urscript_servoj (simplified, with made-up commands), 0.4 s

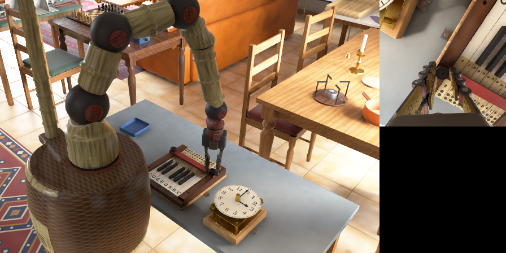R joints 9 24 46 94 -1 15 130, 497 -75 83, 0 0 -100, -66 75 0, 25. Torso joints 340. Base. Camera -385 -969 1095, 54 64 -54, 77 -64 2
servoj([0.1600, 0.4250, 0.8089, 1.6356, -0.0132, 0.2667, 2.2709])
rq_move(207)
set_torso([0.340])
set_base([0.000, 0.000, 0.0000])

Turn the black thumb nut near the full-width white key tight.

servoj([0.1596, 0.4260, 0.8130, 1.6270, -0.0121, 0.2748, 2.8756])
rq_move(178)
